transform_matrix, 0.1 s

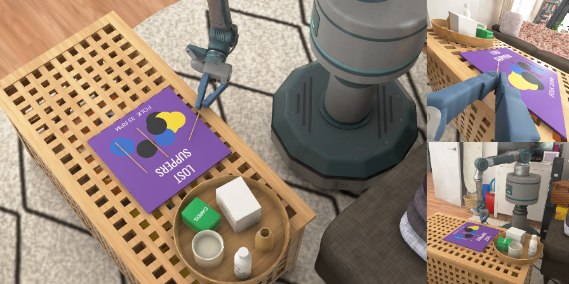R 489 234 512, 20 95 -24, 98 -21 1, 1. Camera 302 1297 2167, 7 -49 -87, -100 -9 -3
matrix: 0.034 0.979 0.203 0.489 0.234 -0.205 0.950 0.234 0.972 0.015 -0.236 0.512; gripper: 0.001

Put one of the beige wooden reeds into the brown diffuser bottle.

matrix: 0.002 0.991 0.134 0.492 0.327 -0.127 0.936 0.239 0.945 0.042 -0.325 0.559; gripper: 0.000
